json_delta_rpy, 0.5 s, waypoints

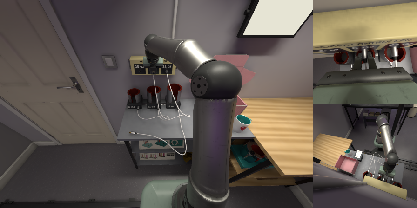R 663 159 1155, 51 0 -86, 0 -100 0, 17. Base. Head -1 43. Camera 16 149 1470, 73 -1 -68, -1 -100 0

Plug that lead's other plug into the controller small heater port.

{"arm": {"rotation": {"roll": 0.0, "pitch": 0.1, "yaw": 0.0}, "grip": 0.27}, "base": {"forward": 0.0, "left": 0.6, "turn_left": 0.0}, "head": {"pan": -0.1, "tilt": 0.0}}
